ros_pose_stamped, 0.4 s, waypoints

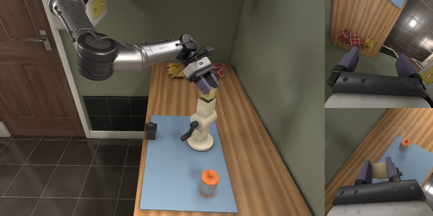R 571 -443 293, 54 -58 -61, -74 -68 -1, 35. L 495 1 560, -2 -15 -99, -96 -28 7, 94. Camera 412 -1063 679, -1 79 -61, 100 2 0
right_pose: {position: {x: 0.5708, y: -0.4433, z: 0.2929}, orientation: {x: 0.822, y: -0.363, z: 0.404, w: 0.174}}
right_gripper: {position: 0.0354}
left_pose: {position: {x: 0.4952, y: 0.0014, z: 0.5596}, orientation: {x: 0.798, y: -0.597, z: 0.037, w: 0.069}}
left_gripper: {position: 0.0940}

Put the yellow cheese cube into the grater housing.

right_pose: {position: {x: 0.5705, y: -0.4422, z: 0.2774}, orientation: {x: 0.820, y: -0.360, z: 0.407, w: 0.179}}
right_gripper: {position: 0.0276}
left_pose: {position: {x: 0.4951, y: 0.0013, z: 0.5595}, orientation: {x: 0.798, y: -0.597, z: 0.037, w: 0.069}}
